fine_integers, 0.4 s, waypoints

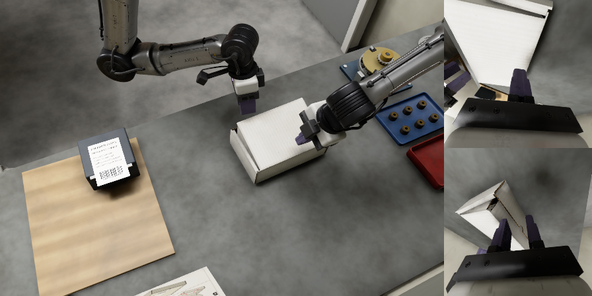R 209 -52 109, 24 5 -97, -94 28 -22, 30. L 366 24 121, -26 -22 -94, 96 -2 -26, 0. Base. Camera 715 -378 866, -46 24 -85, 43 90 2
20888,-5175,10897,-17597,23202,-1543,2982,36611,2357,12063,-21543,-21806,5434,0,0,0,0

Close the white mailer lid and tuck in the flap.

19726,-10611,9691,-14840,26010,377,2982,28441,281,13728,-22007,-22225,1142,50,-12,-4,1
